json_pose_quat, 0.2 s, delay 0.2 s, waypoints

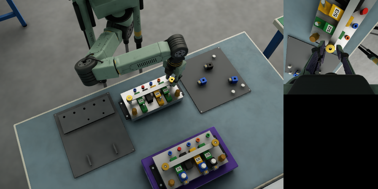R 581 109 97, 0 0 -100, -90 -44 0, 34. Base. Camera 1079 -246 1149, -41 17 -90, 41 91 -2
{"arm": {"position": [0.581, 0.109, 0.097], "rotation": [0.000, -0.848, 0.529, 0.000], "gripper": 0.034}, "base": [0.000, 0.000, 0.000]}

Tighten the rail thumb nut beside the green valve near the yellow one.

{"arm": {"position": [0.581, 0.109, 0.096], "rotation": [0.000, -0.997, 0.075, 0.001]}}
